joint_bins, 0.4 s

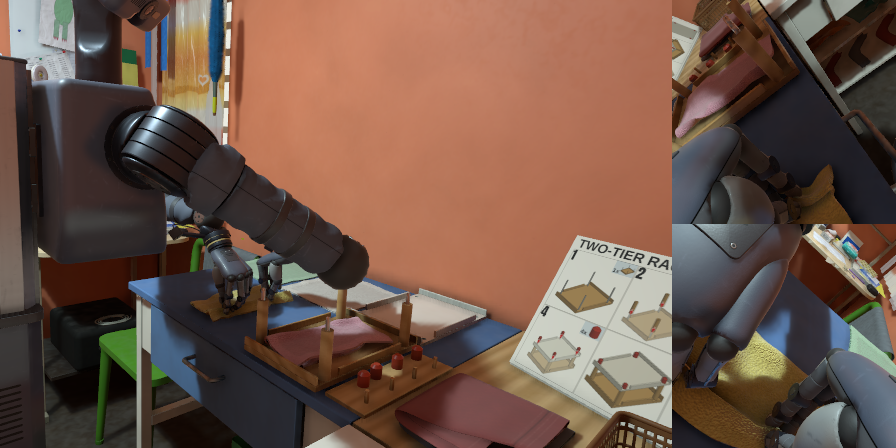R joints 56 19 -74 86 84 -56 -40, 472 68 25, -1 8 -100, -8 99 8, 0, tips 15 34 124, 21 47 125, 4 46 125, -13 47 122, -27 49 109. L joints 50 47 -81 123 66 -51 -15, 344 49 23, 0 -1 -100, -6 100 -1, 0, tips 15 -40 125, 22 -53 126, 1 -51 125, -12 -47 121, -28 -49 109. Torso joints 673. Base. Camera -247 -877 432, 70 69 -18, 71 -70 7

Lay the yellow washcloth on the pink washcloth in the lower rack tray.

144 116 124 131 117 113 158 0 128 128 128 128 128 128 128 128 128 128 128 128 128 128 128 138 141 135 141 144 118 126 1 128 128 128 128 128 128 128 128 128 128 128 128 128 128 128 128 128 128 128
